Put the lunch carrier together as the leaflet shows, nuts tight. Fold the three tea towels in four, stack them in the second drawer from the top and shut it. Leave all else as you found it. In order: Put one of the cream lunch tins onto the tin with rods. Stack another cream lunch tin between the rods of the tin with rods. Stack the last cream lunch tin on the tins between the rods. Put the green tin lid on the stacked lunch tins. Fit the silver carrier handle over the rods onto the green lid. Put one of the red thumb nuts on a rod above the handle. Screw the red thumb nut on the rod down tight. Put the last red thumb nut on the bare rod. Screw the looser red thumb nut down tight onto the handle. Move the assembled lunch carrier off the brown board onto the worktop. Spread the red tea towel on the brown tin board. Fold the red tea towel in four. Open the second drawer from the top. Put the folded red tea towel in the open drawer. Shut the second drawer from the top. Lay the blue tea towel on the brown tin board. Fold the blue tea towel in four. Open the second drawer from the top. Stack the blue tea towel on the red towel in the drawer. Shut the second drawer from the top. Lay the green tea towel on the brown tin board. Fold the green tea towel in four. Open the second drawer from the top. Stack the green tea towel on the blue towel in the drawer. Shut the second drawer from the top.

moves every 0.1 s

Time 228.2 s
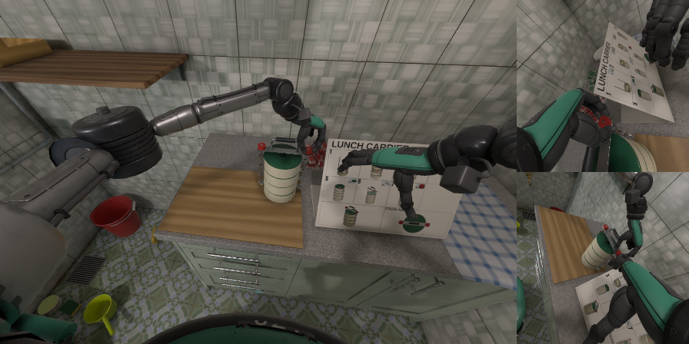C545 R559578319501600501443500582096t515467609i521626610m503627611r487627608l470622587e625522232 L535588371505600498407504464017t515469624i524439624m506436625r490457556l478458551e442542315 E508545

hold
Lt499490497i499503499m500506498
Lt500496499i500501500m500502499
Lt500501500i500499500m500499500
Lt500501500i500499500m500499500
Lt500502500i500498500m500498500
Lt500502500i500497500m500498500
Lt500502500i500497500m500498500
hold
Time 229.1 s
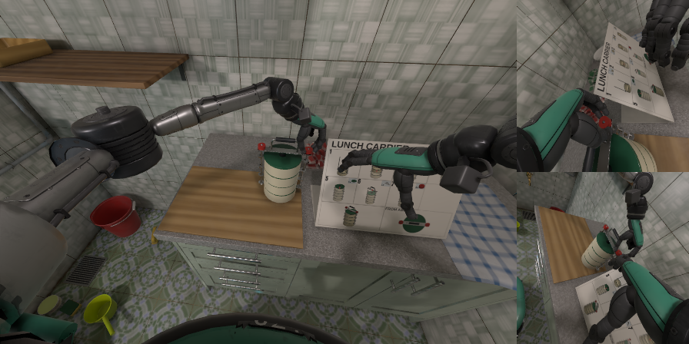C545 R559578319501600501443500582096t515467609i521626610m503627611r487627608l470622587e625522232 L535588371505600498407504464023t515472624i524436625m506433625r490457556l478458551e442542315 E508545

Lt500502500i500497500r500502504l501502503
Li500497501r500501504l501503505
L500500500500499500500m501499500r500502507l500501503
L500500500500493500500t500501501r500500504l500501505
L500500499500486500500i500499500r500500503e494491502
